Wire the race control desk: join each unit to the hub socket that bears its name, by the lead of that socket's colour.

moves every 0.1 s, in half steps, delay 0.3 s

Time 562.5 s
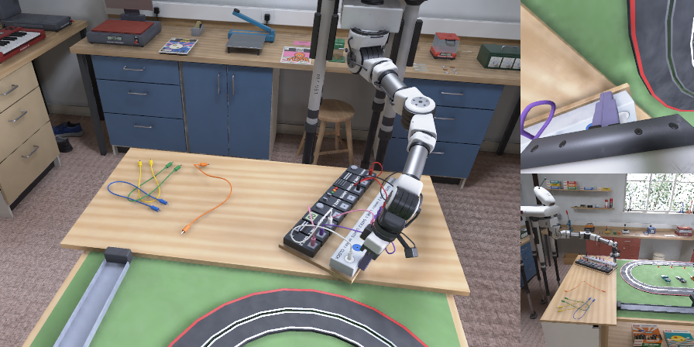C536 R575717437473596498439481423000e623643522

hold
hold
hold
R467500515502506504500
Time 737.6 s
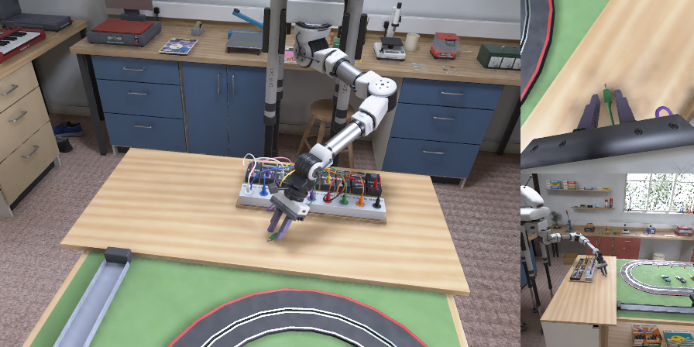C536 R517721470460586469438500579028e602641548

R500508500
hold
R500508500500500500472
hold
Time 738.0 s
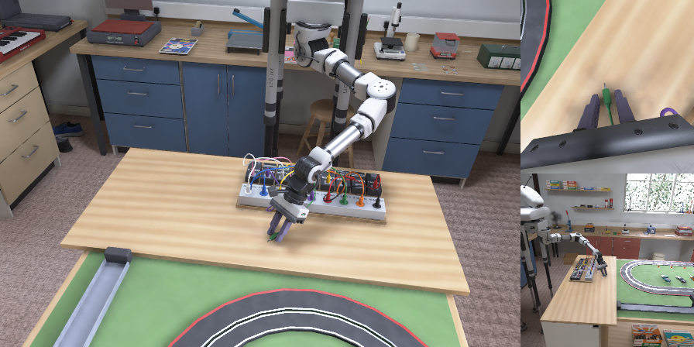C536 R517723470459586469438500579028e602642548

hold
hold
hold
hold
hold
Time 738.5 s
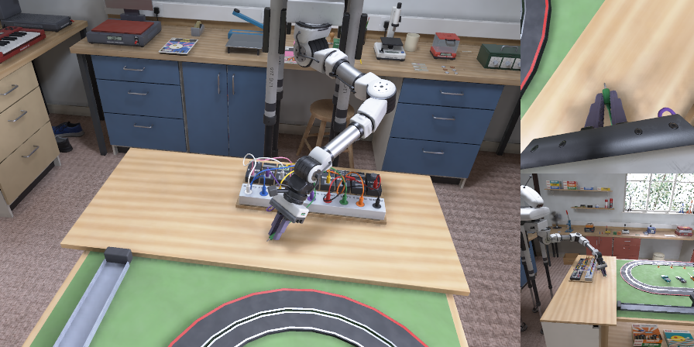C536 R516723471459586469438499579012e602643548

hold
R504484498
R506456501501502498500
R510414514503512495500
R521388530507524488500
R536376544512542481500
R543380555514556473500
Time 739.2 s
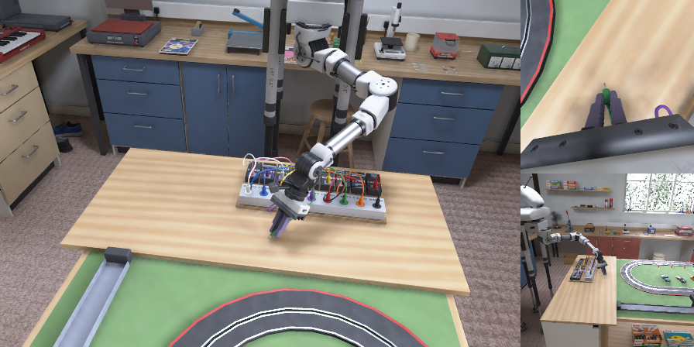C536 R518715471460587470441500580012e604638549

R551386565515566469500
R557390571512572465500
R566394576507576462500
R570398577502578459500
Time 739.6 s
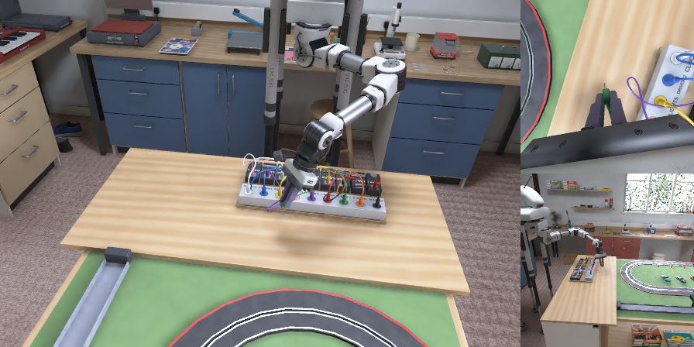C536 R526691481468594489471501596012e607622552

R575406577496582457500
R579414577491584457500e527442547
R585436576485584460500e548468563
R587460573479584461500e563484577
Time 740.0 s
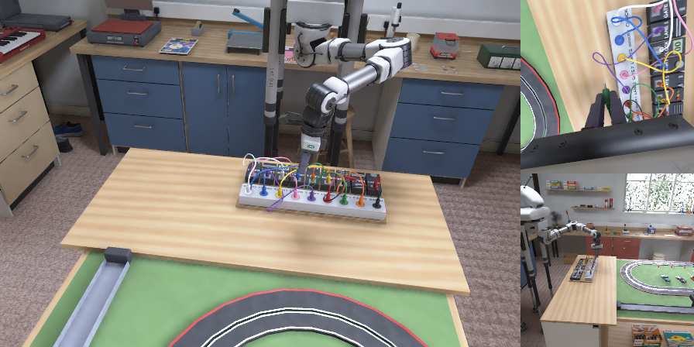C536 R539671496493600500524501597012e610606558

R589498569473584464500e582522591
R588526567467584470500e594544615
R591552561464584478500e599556651
R591562554462584481500e590548688
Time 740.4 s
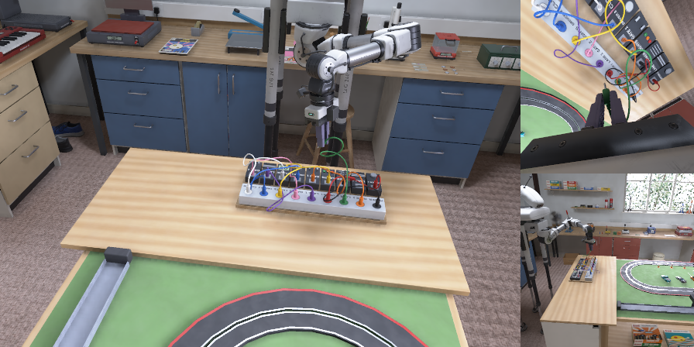C536 R556663511516597482574500568012e622603573

R589572546461580487500e574564718
R586578537461578495500
R580588526462572500500
R572594517467566503500
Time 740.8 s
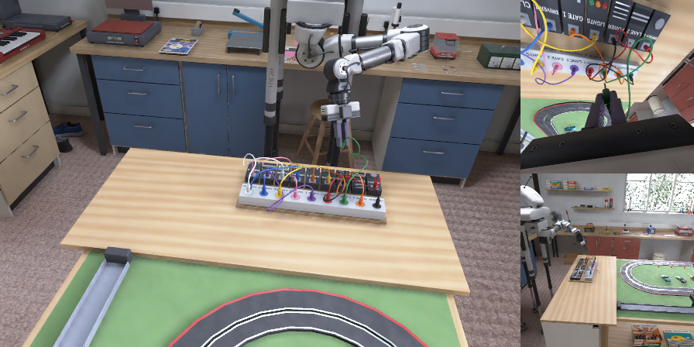C536 R574675522508586450599500516012e640614608

R557598507475546503500
R542596500485528502500e495508530
R521578497e503496488
R509552496e505496480
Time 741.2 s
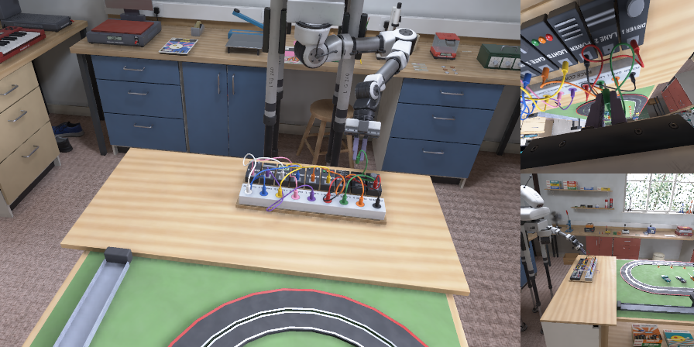C536 R589693525481572434596500473012e640629642

R501526498500500500500e502510489
Re499508497
R500502500
hold
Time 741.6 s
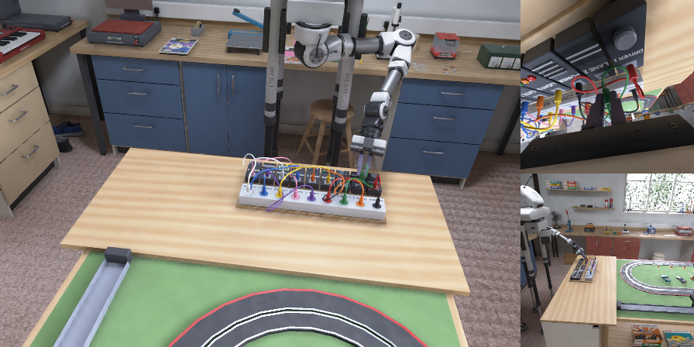C536 R592705525477570433595500468012e641630640

hold
R500488500
R500472500
R500452496
R499438490
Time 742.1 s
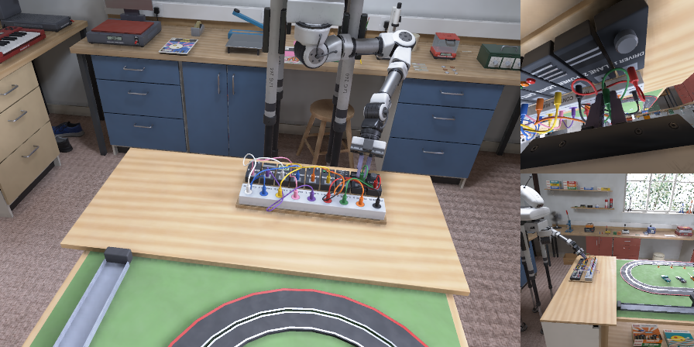C536 R592705525477570433595500468012e641629641

R496428483
R494424480e490426482
R491432476e491436480
R493446477e491452480
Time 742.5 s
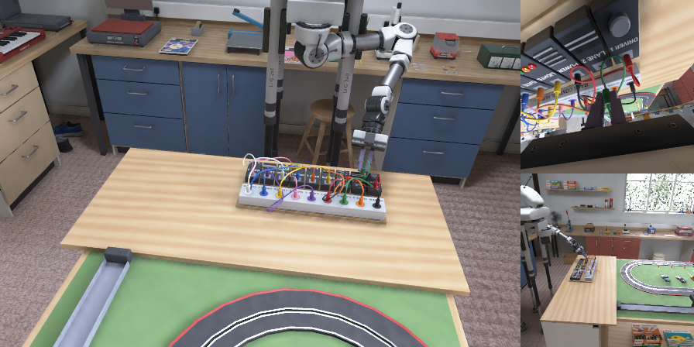C536 R592695524477570433595500468012e640617639

R497466482e494470487
R499480490
hold
hold
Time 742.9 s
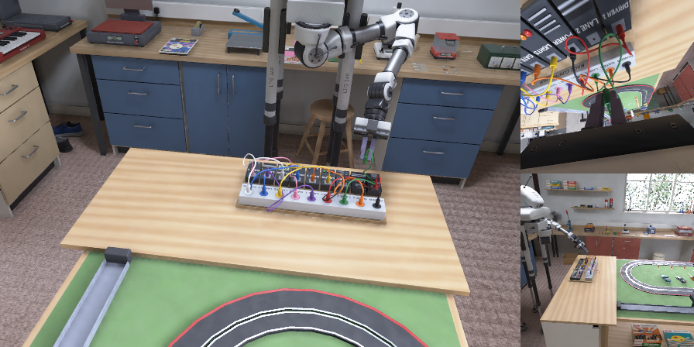C536 R590682519477570433595500468012e638607635

hold
R496506507502492501500
R490512513503482499500
R485520521503476499500
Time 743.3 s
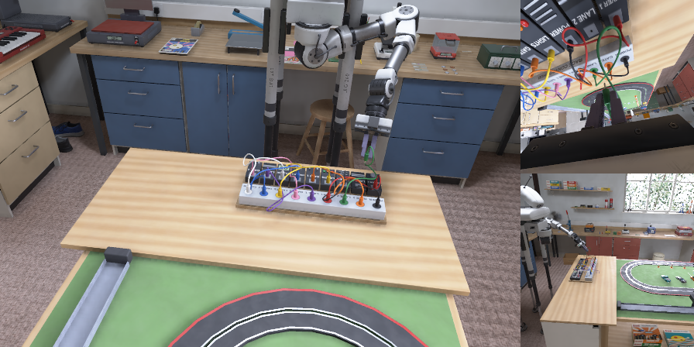C536 R590681518477570433595500468012e638606635

R485526524501474498500
R485536524500476500500
R487542520500476500500
R490546515
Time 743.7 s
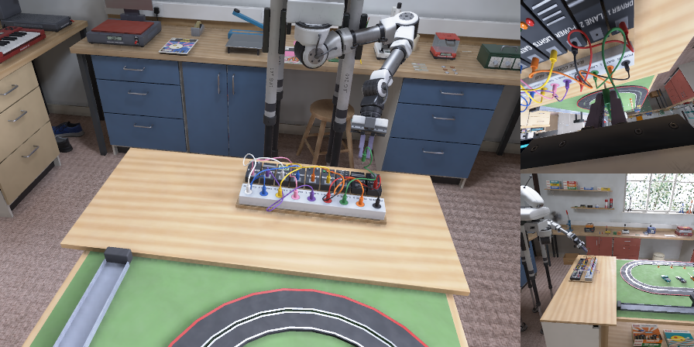C536 R588684521485571432598500479012e640618637

R495546511500494500500
R501542506
R506534501
R514524500
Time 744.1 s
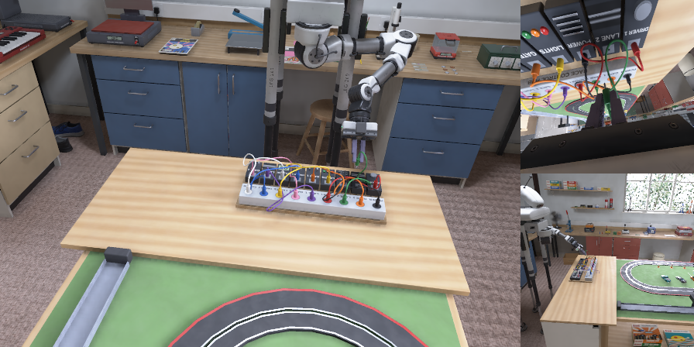C536 R586692525494571430600500492012e641632638

R523518498
R525518497
R524520496
R517524496
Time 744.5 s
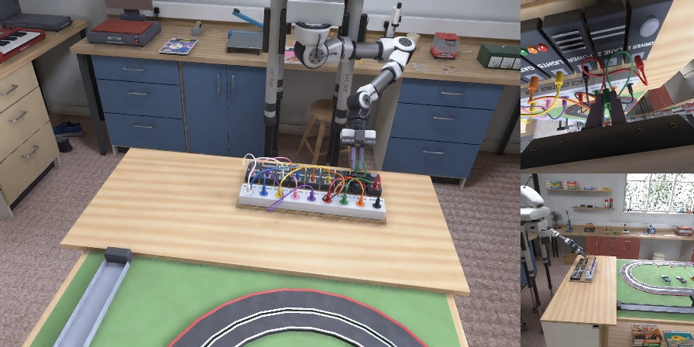C536 R588698525494571430600500492012e641635639

R508526498
R501522498
R498516499
hold
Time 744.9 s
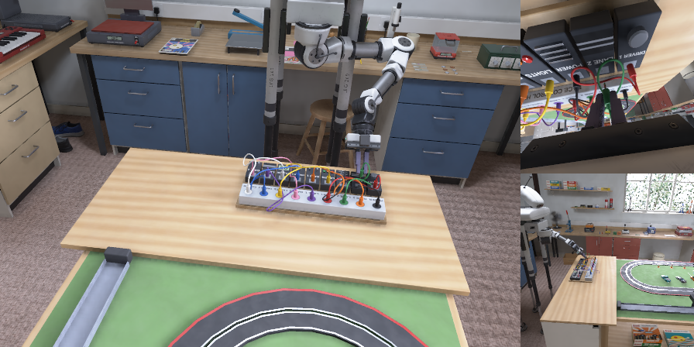C536 R592703525494571430600500492012e641637640

hold
hold
hold
hold
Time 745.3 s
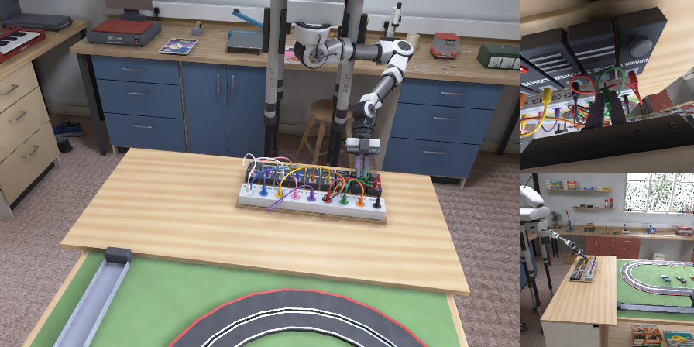C536 R592705525494571430600500492012e641639640

R499504502
R497510501
R497510501
R500510500
R500510500
R500512500
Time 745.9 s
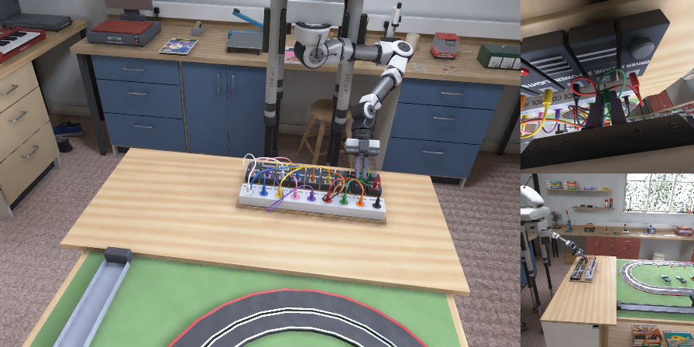C536 R591707525494571430600500492012e641640640

R499512502
R499512502
hold
R500506500
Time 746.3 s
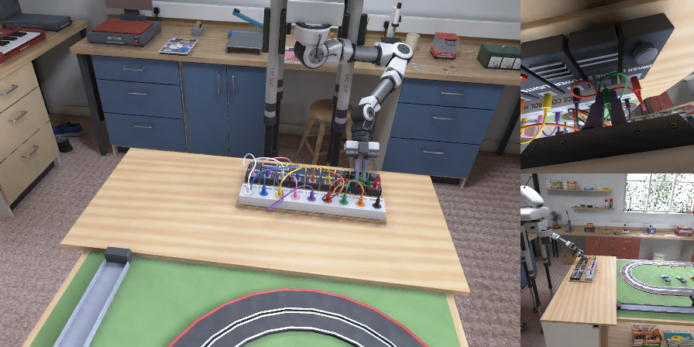C536 R591709525494571430600500492012e640642640

hold
hold
hold
R500500500500500500510
R500500500500500500506
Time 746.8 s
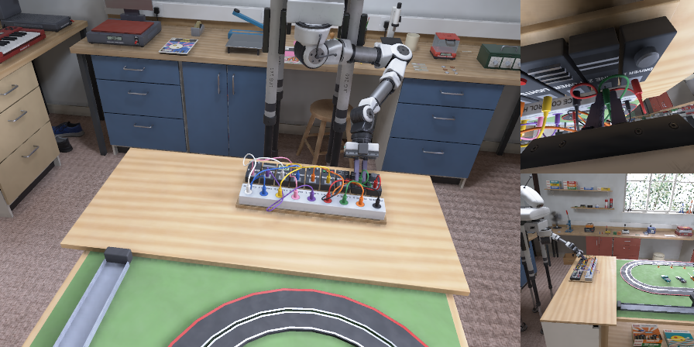C536 R591709525494571430600500492012e640643640

hold
hold
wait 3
R500494500
R500490500
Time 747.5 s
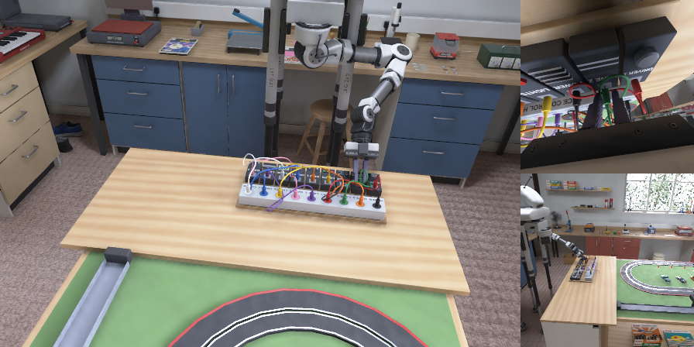C536 R591709525494571430600500492018e640643640

R500490500
hold
hold
R500500500500500500482
hold
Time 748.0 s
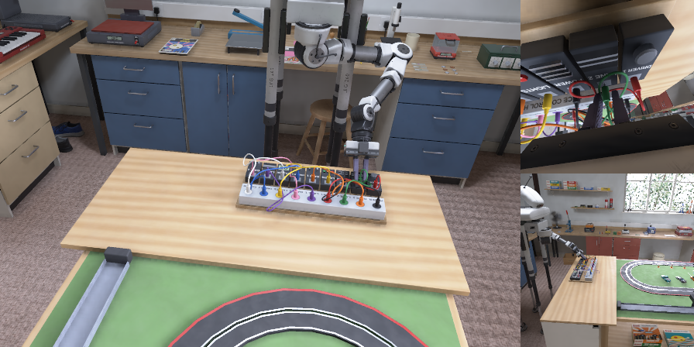C536 R591708525494571430600500492018e640642640

hold
hold
hold
hold
hold
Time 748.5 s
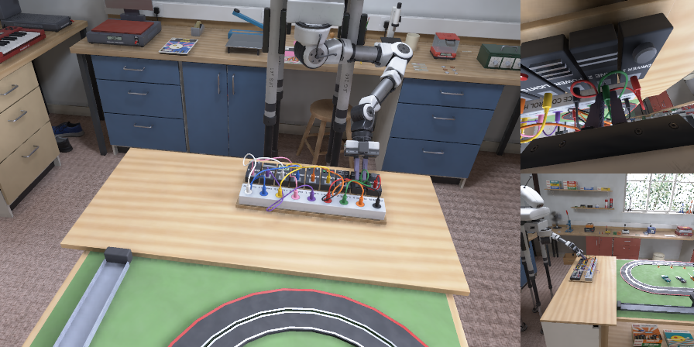C536 R591708525494571430600500492012e640641640

hold
R500512500
R499524502
R500528500
R500530500
R500524500
R500522500
